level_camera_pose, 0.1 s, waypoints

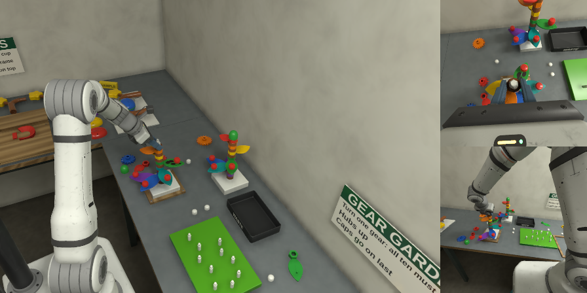R -206 808 1011, 52 81 27, 47 0 -88, 30. Base. Camera 1037, 3 62 78, 100 -4 0
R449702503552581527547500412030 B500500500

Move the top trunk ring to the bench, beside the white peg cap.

R448702503552581528547500411000
